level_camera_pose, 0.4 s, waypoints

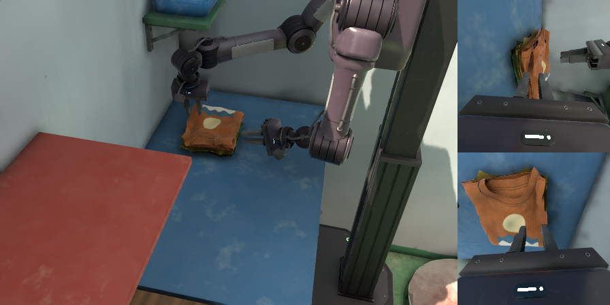R -94 863 1263, 8 97 23, -98 4 18, 28. L 77 914 1191, -86 31 40, -27 -95 16, 17. Base. Camera 987, 1 64 77, 100 -2 0
R476716566508597523402504518028 L519729548414531540473405516017 B500500500

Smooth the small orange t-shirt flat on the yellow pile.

R477716567509597524402504518013
